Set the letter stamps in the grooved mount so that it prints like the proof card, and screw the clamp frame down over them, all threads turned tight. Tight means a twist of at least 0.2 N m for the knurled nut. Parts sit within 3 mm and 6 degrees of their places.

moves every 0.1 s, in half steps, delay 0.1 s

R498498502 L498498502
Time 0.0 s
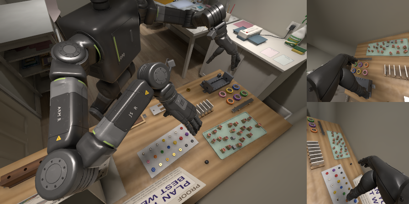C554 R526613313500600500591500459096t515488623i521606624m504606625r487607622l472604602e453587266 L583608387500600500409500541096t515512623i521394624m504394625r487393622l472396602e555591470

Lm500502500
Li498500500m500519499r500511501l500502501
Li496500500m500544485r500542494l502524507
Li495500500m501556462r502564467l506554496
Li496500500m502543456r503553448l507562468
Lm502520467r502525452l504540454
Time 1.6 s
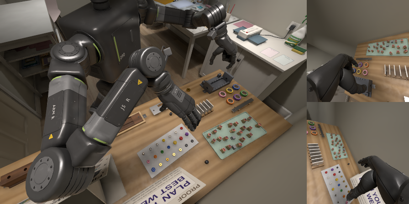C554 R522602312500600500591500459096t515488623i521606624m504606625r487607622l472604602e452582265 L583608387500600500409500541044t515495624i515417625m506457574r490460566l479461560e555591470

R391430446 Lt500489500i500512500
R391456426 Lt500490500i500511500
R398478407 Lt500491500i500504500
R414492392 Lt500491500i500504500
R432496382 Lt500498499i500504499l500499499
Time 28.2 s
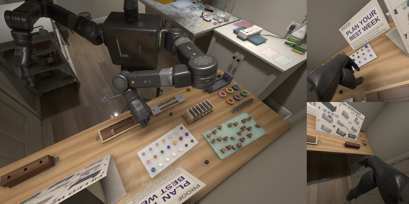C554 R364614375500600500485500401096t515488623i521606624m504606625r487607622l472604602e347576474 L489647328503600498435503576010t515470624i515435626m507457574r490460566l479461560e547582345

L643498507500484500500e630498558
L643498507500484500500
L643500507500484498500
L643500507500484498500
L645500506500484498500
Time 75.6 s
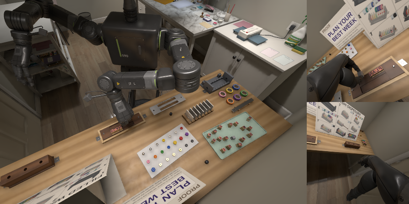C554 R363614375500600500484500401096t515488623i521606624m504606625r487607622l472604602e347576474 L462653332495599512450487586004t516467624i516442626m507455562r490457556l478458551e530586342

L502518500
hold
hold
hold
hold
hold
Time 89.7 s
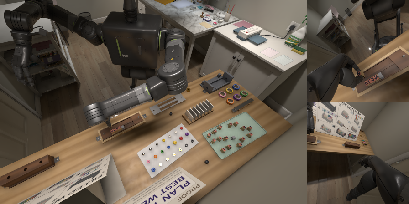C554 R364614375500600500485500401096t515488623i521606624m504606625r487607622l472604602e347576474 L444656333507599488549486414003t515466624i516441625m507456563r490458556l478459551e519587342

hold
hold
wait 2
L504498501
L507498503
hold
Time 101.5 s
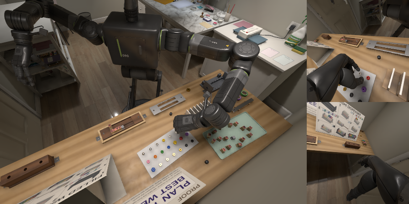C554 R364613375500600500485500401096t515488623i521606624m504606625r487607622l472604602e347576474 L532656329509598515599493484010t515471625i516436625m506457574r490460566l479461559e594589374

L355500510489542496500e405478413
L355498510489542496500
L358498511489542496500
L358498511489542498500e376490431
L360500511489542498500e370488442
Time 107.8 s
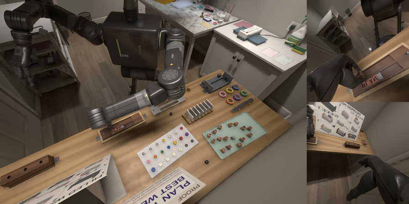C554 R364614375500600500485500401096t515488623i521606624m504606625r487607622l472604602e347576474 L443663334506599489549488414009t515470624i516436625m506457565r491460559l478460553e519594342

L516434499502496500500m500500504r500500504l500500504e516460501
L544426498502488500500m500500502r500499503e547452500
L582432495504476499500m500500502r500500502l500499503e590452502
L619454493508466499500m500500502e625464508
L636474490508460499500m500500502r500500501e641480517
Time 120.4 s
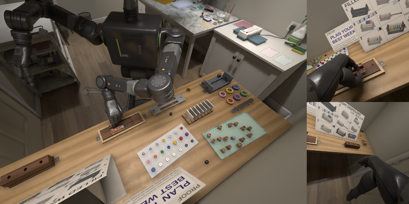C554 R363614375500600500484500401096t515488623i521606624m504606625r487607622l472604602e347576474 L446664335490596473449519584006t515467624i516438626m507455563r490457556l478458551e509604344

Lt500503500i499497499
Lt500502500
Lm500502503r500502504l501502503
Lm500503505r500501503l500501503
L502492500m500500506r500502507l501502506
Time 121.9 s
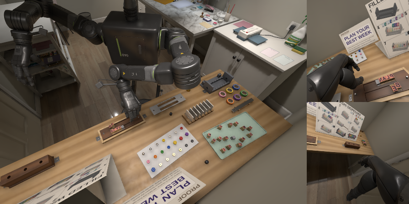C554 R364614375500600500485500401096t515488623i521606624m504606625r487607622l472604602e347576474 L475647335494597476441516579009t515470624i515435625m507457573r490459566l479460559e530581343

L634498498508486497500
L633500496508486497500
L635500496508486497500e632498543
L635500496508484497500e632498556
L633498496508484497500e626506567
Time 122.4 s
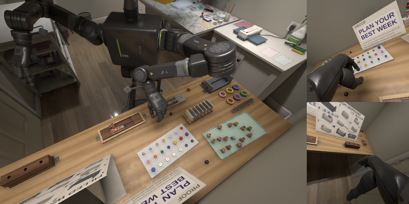C554 R364614375500600500485500401096t515488623i521606624m504606625r487607622l472604602e347576474 L507647335498598482432512573010t515470624i515435625m506457574r490460566l479461560e558574350

L633498496508484497500e632524580
L633498496508486499500
L635502496508486499500
L633500494506486499500
L633500494506484497500
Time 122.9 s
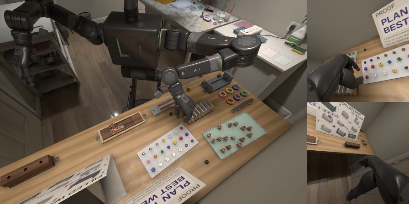C554 R364614375500600500485500401096t515488623i521606624m504606625r487607622l472604602e347576474 L535647334501599487425509565010t515470624i515435625m506457574r490460566l479461560e590580371

L633500494508484497500
L633500496508484497500
L633500496508486499500
L629510495506486499500
L627526494506486499500
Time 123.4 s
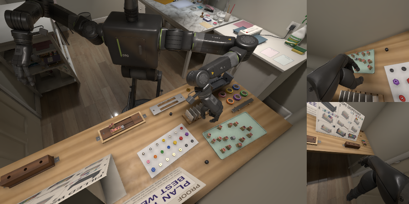C554 R364613375500600500485500401096t515488623i521606624m504606625r487607622l472604602e347576474 L570647334503600494417506555010t515470624i515435625m506457574r490460566l479461560e607594399

L609548495506488499500
L577558496504492499500
L544558496502494498500
L518546497
L504528497
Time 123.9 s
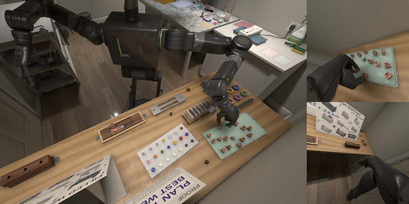C554 R364613375500600500485500401096t515488623i521606624m504606625r487607622l472604602e347576474 L591659334503600498413504549010t515470624i515435625m506457574r490460566l479461560e610602412

hold
hold
hold
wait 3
L497500494
hold
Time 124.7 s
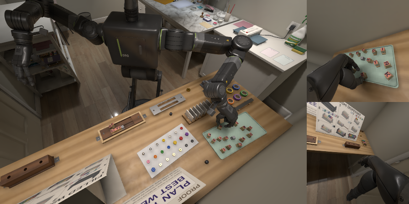C554 R364613375500600500485500401096t515488623i521606624m504606625r487607622l472604602e347576474 L591661334504600498413504548010t515470624i515435625m506457574r490460566l479461560e610601412

hold
hold
L500512498500506502500
L500524498500510502500
L502528498
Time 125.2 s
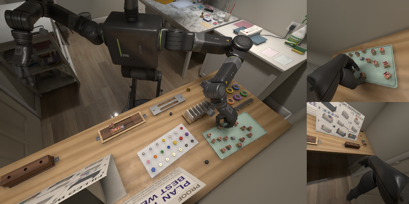C554 R364613375500600500485500401096t515488623i521606624m504606625r487607622l472604602e347576474 L590662333504600498413504549010t515470624i515435625m506457574r490460566l479461560e610601412

L499520496
L499512496
hold
hold
L500498500
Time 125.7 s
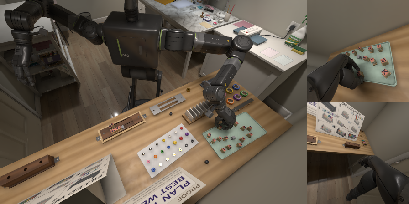C554 R364613375500600500485500401096t515488623i521606624m504606625r487607622l472604602e347576474 L590667333503600498415504552010t515470624i515435625m506457574r490460566l479461560e610601412

hold
Lt500496500i500503500
hold
hold
Lt500497500i500503500
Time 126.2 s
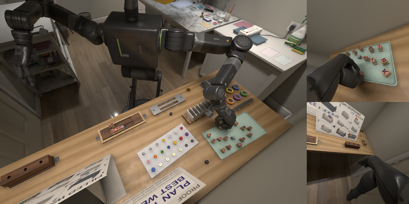C554 R364613375500600500485500401096t515488623i521606624m504606625r487607622l472604602e347576474 L591667333503600498415504552007t515468624i516436625m506457574r490460566l479461560e610601412

Lt500497500i500503500
Lt500497500i500504500
Lt500499500i500501500
Lt500495498i500505498m500500499r500500499l500499499
Lt500491497i501509497m500500497r500500497l501500497
Lt501490496i502510496
L500492498t501489497i502510497m500500497r500500497l501499497
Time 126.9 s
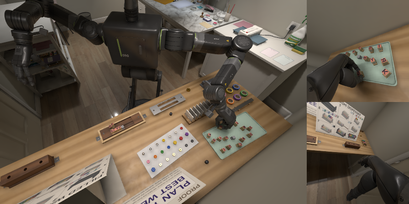C554 R364613375500600500485500401096t515488623i521606624m504606625r487607622l472604602e347576474 L591667333503600498415504552003t515465624i516439625m506456573r490460565l478461559e610601412

L500480498t501490497m500500497r500500497l501499497
L496458499m500500497
L489434498500502500500m500500497r500500497l500500498
L465420498502504498500
L427420499500508498500m500500497r500499497l500500498
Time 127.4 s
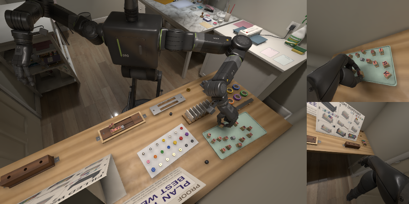C554 R364613375500600500485500401096t515488623i521606624m504606625r487607622l472604602e347576474 L589658333503600497415504553002t515465624i516440625m506456568r490460560l479460554e610602413

L388440500499512496500
L368466501497514496500m500500497r500499498l500499498
L358486503499514496500
L356498503499514496500t502490497m500499497r500499498
L356500503497514496500
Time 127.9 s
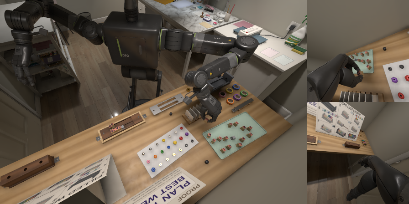C554 R364613375500600500485500401096t515488623i521606624m504606625r487607622l472604602e347576474 L562647334506600495421507561002t515465624i516440625m506456565r490459558l478459552e606594397

L358500503497514496500r500499499l500499499
L358500503498516498500e398460370
L358500503498516498500t501490497r499499499e379448377
L358500503498516498500e356438390
L358498503497514496500e345440404
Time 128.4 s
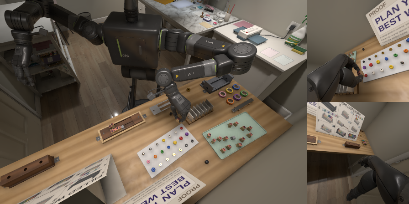C554 R364614375500600500485500401096t515488623i521606624m504606625r487607622l472604602e347576474 L532648335508599492428511569003t516465624i516440625m506455563r490458556l478458551e585584365

L359500505497514496500e336442424
L361498505498514498500
L359498505496516499500
L361500505496516499500
L361500505496516499500
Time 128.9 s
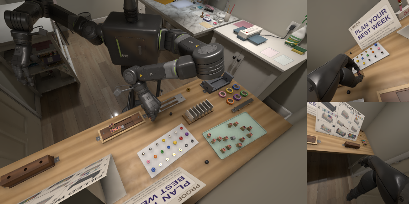C554 R363614375500600500484500401096t515488623i521606624m504606625r487607622l472604602e347576474 L494647336510599488438516577003t516465624i516440625m506455563r489457556l478458551e548574347

L361500505498514498500
L361500505498514498500e368512501
L361506505496516499500
L377516504496514499500e394542509
L407532502496512501500e423572504
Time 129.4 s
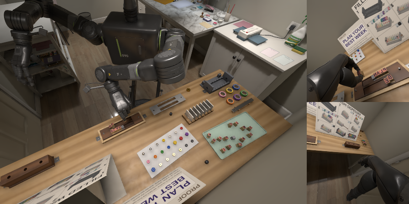C554 R363614375500600500484500401096t515488623i521606624m504606625r487607622l472604602e347576474 L460648336511598484448519583003t516465624i516440625m506455563r489457556l478458551e515577345

L445540502e459580497
L477538498e481562497
L498528498e495542497
hold
hold
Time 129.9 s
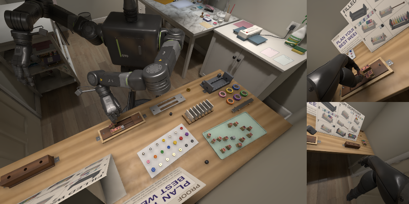C554 R364614375500600500485500401096t515488623i521606624m504606625r487607622l472604602e347576474 L450656337510598482451520585003t516465624i516440625m506455563r489457556l478458551e505591345

hold
hold
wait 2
L504498501
L506498501
hold
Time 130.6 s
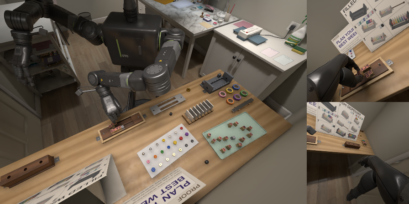C554 R364614375500600500485500401096t515488623i521606624m504606625r487607622l472604602e347576474 L450656337510598482452520585003t516465624i516440625m506455563r489457556l478458551e505592345

hold
hold
L500512502499498496500
L501522504e483528505
L499528504499498496500e490536502
L500522500e494532501
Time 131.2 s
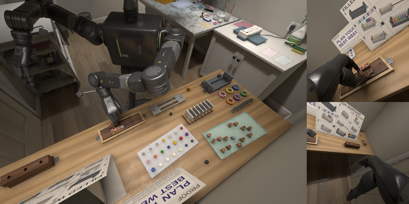C554 R363614375500600500484500401096t515488623i521606624m504606625r487607622l472604602e347576474 L450659337512598482451521585003t516465624i516440625m506455563r489457556l478458551e504594345

L502518500e494522501
L502510500e498512500
L502508500e494510503
L500506500e494510503
L500504502
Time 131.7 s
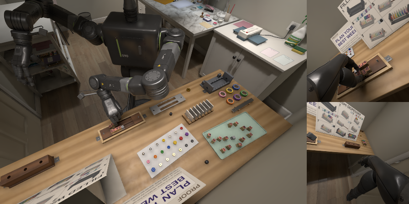C554 R364614375500600500485500401096t515488623i521606624m504606625r487607622l472604602e347576474 L450662337512598482451522584003t516465624i516440625m506455563r489457556l478458551e504599345

L498504502
L498502500
L498504498
L498504498
L497504496
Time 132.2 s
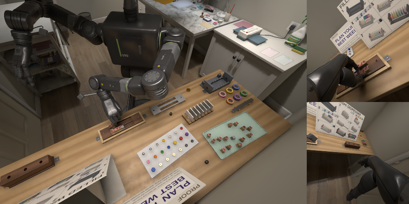C554 R364614375500600500485500401096t515488623i521606624m504606625r487607622l472604602e347576474 L450663337512598482451522584002t516464624i516439625m506455563r489457556l478458551e503600345

hold
L500500500
hold
hold
Lt501495499i500505499
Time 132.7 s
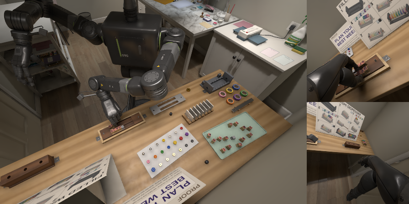C554 R364614375500600500485500401096t515488623i521606624m504606625r487607622l472604602e347576474 L449664337512598482451522584002t516464624i516439625m506455563r489457556l478458551e503600345

Lt500501500i500501500
L500500502i500499500
Lt500502500i500499500
Lt500502500i500498500
L502498500
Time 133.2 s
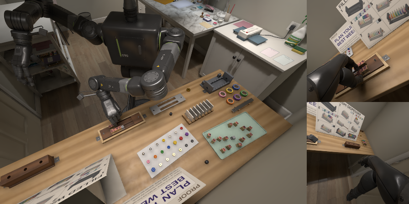C554 R363614375500600500485500401096t515488623i521606624m504606625r487607622l472604602e347576474 L449664337512598482451522584005t515466624i516437626m506455563r489457556l478458551e503601345

hold
Lt500502500m500500501r500500501l500500501
L502490500t500502500m500501505r500500503l501502503
L502478500t500503500m500501504r500501503l501503503
L508458499i499500500m500501507r500502507l500501503e506464497
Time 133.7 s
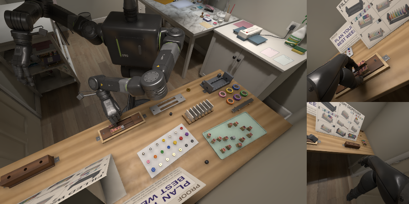C554 R364614375500600500485500401096t515488623i521606624m504606625r487607622l472604602e347576474 L449663337512598482451522584008t515469624i516436626m506456565r490458558l478459553e503600345

L516438497r500501504l501502503e513444496
L543426488r500500504l501500505e537422493
L582432481502500502500m500499503r500500502e572398493
L619452475m500500502r500500502e600378500
L637476473504500501500m500500502r500500502e615398506
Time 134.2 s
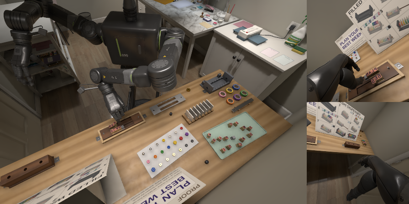C554 R363614375500600500484500401096t515488623i521606624m504606625r487607622l472604602e347575474 L459649335511598482451521585010t515471624i515435626m506456571r490459564l479461558e510586344

L640490475504502501500m500500502r500500502l500500501e622422513
L642498479505502503500m500500502e631446519
L643498481505500503500r500501501e639462526
L644500484504500501500e652496530
L642498485504500501500e658510543
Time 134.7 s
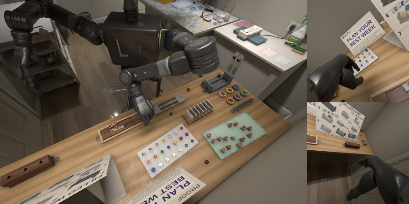C554 R364614375500600500485500401096t515488623i521606624m504606625r487607622l472604602e347576474 L489648330509598485451518586010t515471624i515435626m506457574r490459566l478461560e541568348

L642500489504502501500e659516561
L641498491504502501500e658522579
L641498495504502501500e666552598
L642500497e663582617
L644500499502500502500e647596638
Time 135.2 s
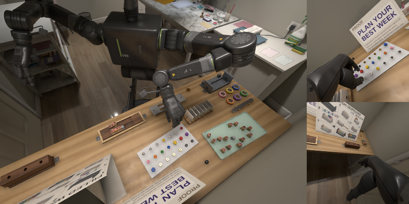C554 R364614375500600500485500401096t515488623i521606624m504606625r487607622l472604602e347576474 L525647328507599489453513587010t515471624i515435626m506457574r490460566l478461560e580573363

L647500502502500502500e624592657
L645498505504500501500
L642500509504500501500
L642500509504500501500
L640500511502502502500
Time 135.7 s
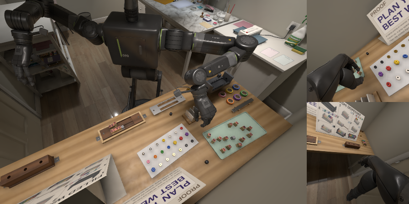C554 R364613375500600500485500401096t515488623i521606624m504606625r487607622l472604602e347576474 L559647329505600492453510588010t515471624i515435626m506457574r490460566l478461560e607595399

L641500515502502502500
L642502519504502501500e496566614
L640500520504500501500e490554593
L636510520504500501500e485548578
L632526523e485534566
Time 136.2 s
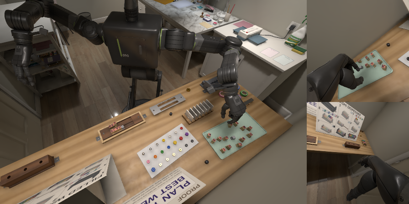C554 R364613375500600500485500401096t515488623i521606624m504606625r487607622l472604602e347576474 L593647334503600494453506588010t515471624i515435626m506457574r490460566l478461560e609611429

L614544522502502502500e486522549
L582560518e490514536
L546556508e493508519
L519548503e496506511
L504528501e497506505
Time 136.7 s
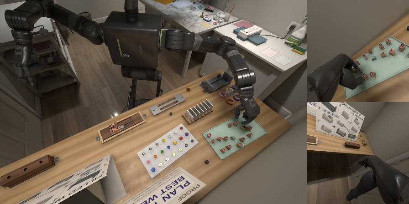C554 R364613375500600500485500401096t515488623i521606624m504606625r487607622l472604602e347576474 L614659338502600496454504589010t515471624i515435626m506457574r490460566l478461560e607616440

L498512500
hold
hold
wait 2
L495500497
hold
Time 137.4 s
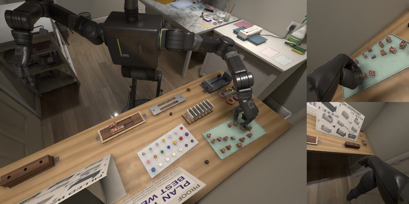C554 R364613375500600500485500401096t515488623i521606624m504606625r487607622l472604602e347576474 L614661339502600496454505589010t515471624i515435626m506457574r490460566l478461560e606617441

hold
hold
L499510496502498500500
L501522496
L501528496
L500522498502500500500
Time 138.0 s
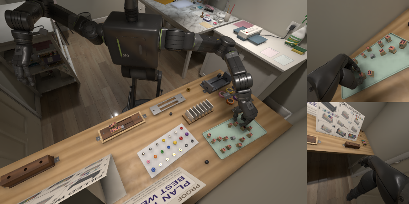C554 R364613375500600500485500401096t515488623i521606624m504606625r487607622l472604602e347576474 L614663338502600497453504588010t515471624i515435626m506457574r490460566l478461560e607617440

hold
hold
hold
L500500498t500498500i500504500
Lt500496500i501506500
Li501506500
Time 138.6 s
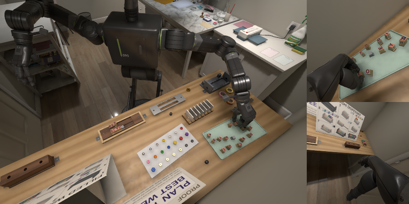C554 R364613375500600500485500401096t515488623i521606624m504606625r487607622l472604602e347576474 L614666338502600497453503588009t515471624i515436626m506457574r490460566l478461560e607616440

Lt500496500i501506500
Lt500500499i500503499
Lt500496499i501506498m500500499r500500499l500500499
Lt501491497i502510496m500500497r500500497l501500497
Lt501488497i502510496
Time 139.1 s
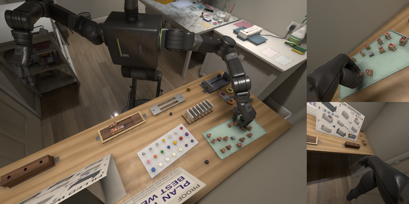C554 R364613375500600500485500401096t515488623i521606624m504606625r487607622l472604602e347576474 L614667338502600497453503588005t515469624i516441626m506456574r490460566l478461560e607616440

L498496498m500500497r500500497
L498486498t501488497m500500497r500500497l501499497
L498470498i501510497m500500497
L495446497m500500497r500500497e500502500
L485426495m500500497r500499497l500500498e501502496
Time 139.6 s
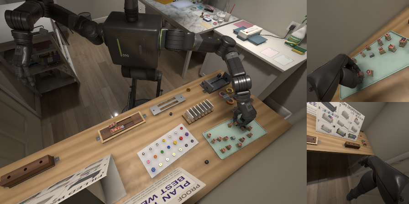C554 R364613375500600500485500401096t515488623i521606624m504606625r487607622l472604602e347576474 L614664338502600497453503588003t515467624i516442625m506456569r490460561l479460555e607616440

L451418486498500500500
L413426479m500500497r500499497l500500498
L384450474498498498500
L369474473497498496500m500500497r500499498l500499498e513470437
L364492476e511466425
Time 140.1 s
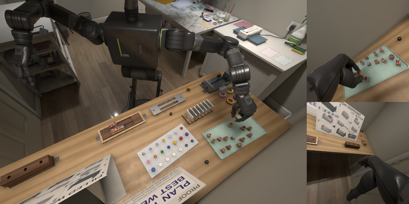C554 R364613375500600500485500401096t515488623i521606624m504606625r487607622l472604602e347576474 L600648335503600496453505588003t515467624i516442626m507456565r490459558l479460552e609613434

L362498476498500498500
L362500480498500498500t502490497m500499499r499499499l500499499
L363502484498500498500
L361500486496500499500
L362498488
